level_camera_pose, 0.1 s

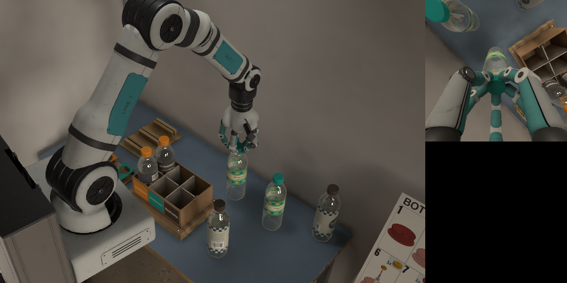R 100 1045 1140, 0 100 0, -75 0 66, 26, tips 0 -21 146, 20 -7 147, 13 17 147, -13 17 147, -20 -7 146. Base. Camera 1294, 2 67 74, 100 -2 0
R525761535500600500425500566026t500500500i500500500m500500500r500500500l500500500 B500500500

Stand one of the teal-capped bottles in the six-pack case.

R523750535500600500425500566011t500508496i489503495m493491494r507490494l509503495
